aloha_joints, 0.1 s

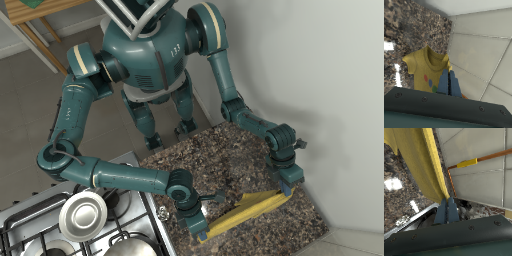R joints 106 25 -101 83 -113 66 -23, 649 -99 419, 67 0 -74, 74 -3 67, 4. L joints 55 -3 -3 87 -3 -100 92, 655 194 420, 68 1 -73, 73 -3 68, 3. Torso joints 476. Base. Camera 568 -106 1124, -31 16 -94, 43 90 2
[0.964, -0.052, -0.059, 1.521, -0.045, -1.741, 1.606, 0.03, 1.843, 0.432, -1.759, 1.454, -1.973, 1.160, -0.394, 0.04, 0.476, 0.000, 0.000, 0.000]

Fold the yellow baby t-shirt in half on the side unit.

[0.995, -0.054, -0.056, 1.509, -0.045, -1.726, 1.606, 0.03, 1.879, 0.425, -1.776, 1.442, -1.970, 1.145, -0.394, 0.06, 0.475, 0.000, 0.000, 0.000]
